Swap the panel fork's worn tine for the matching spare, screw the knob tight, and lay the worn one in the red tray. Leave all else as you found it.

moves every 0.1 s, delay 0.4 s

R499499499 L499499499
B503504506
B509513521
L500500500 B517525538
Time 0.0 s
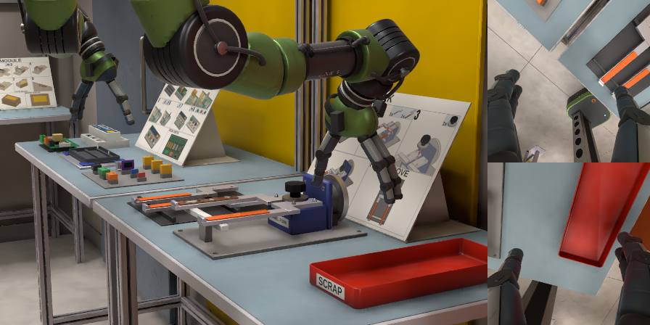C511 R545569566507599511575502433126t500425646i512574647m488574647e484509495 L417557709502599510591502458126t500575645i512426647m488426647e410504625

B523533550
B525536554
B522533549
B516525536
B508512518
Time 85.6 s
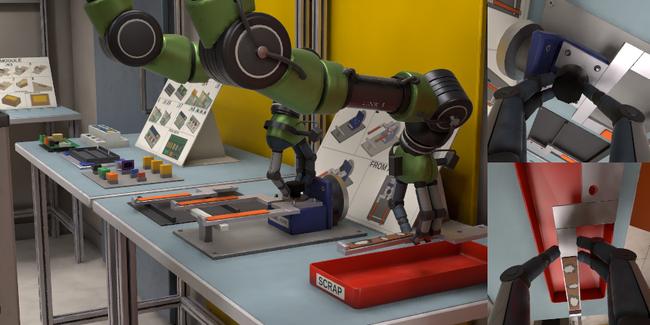C511 R570589567504600498545496411020t500481644i512518646m488518646e499511518 L525584641519597515426524438035t500527644i512475646m488475646e448509613

L501499501501566500500
L501499500501560500500
L501499499501552500500
L500499499501545500500
L500499499501541499500
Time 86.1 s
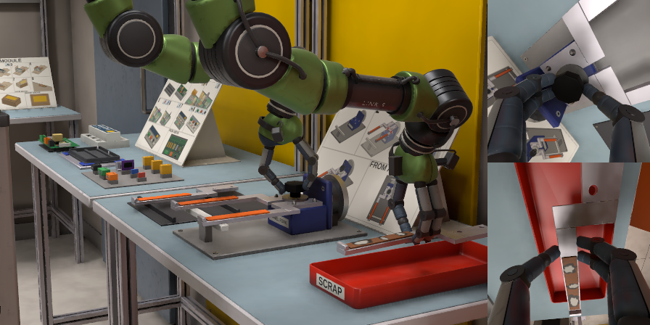C511 R570589567504600498545496411020t500481644i512518646m488518646e499511518 L525584642523597492408525531035t500527644i512475646m488475646e448509612

L500499499500537499500
L500499499500534499500
L500499498500530499500
L499499498500527499500
L498499498500522499500i500523492
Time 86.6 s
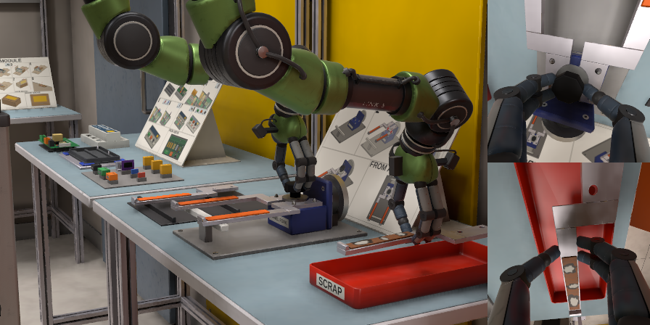C511 R570589567504600498545496411020t500481644i512518646m488518646e499511518 L526584642510597478457524587035t500527644i512475646m488475646e447510610

L498499498500517499500
L499499498500511499500
hold
hold
hold
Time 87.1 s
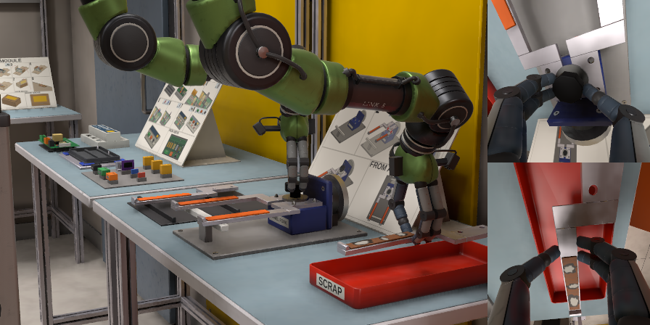C511 R570589567504600498545496411020t500481644i512518646m488518646e499511518 L526584642500597476496524597035t500527644i512475646m488475646e445511610

R498503499 L498499498499500500500t500486496i500512497m500510497
R498509499 L498499499499497500500t500499500i500501500m500500501
R498519500 Lt500501500i500499500m500498500
R498527500 L498497499499498499500t500502500i500497500m500497500
R497528500 L499492499t500503500i500496500m500497500
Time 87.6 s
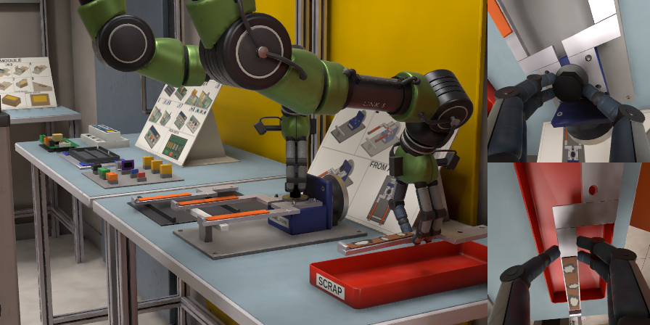C511 R571589567504600498545496411020t500481644i512518646m488518646e499511518 L526584642499597477503523597035t500527644i512475646m488476646e445511610

R498524500 L498483500500500499500t500499500i500499500m500500499
R499516499 L496471504502501497500t500508500i500491500m500491500
R499510499t500509497i500492497m500491497 L491463509504501494500t500517501i500483500m500482500
R499504500500500499500t500503499i500497499m500497499 L485467516507501490500t500517501i500482500m500481501
R498502500t500499500i500501500m500501500 L480478522509501487500
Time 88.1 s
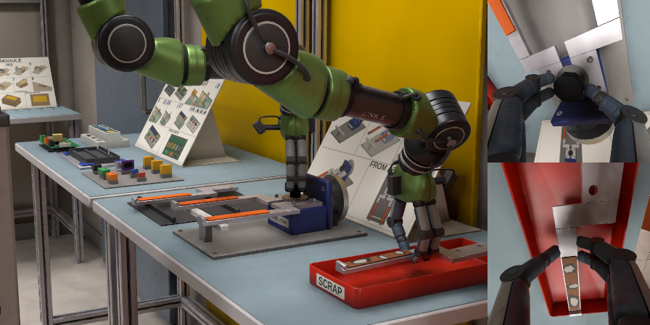C511 R570598567504600498545496411020t500481644i512518646m488518646e502510519 L526583642500597476499524597042t500531644i512472647m488472646e444511610

Rt500498500i500502500m500502500 L476487526510500484500
R498498500t500497500i500503500m500503500 L475492528511500483500
R498491499t500496500i500504500m500504500 L476493528512500483500
R499482499t500494500i500507500m500506500 L477494527512500483500
R498465499501500499500m500506500 L477494526512500484500
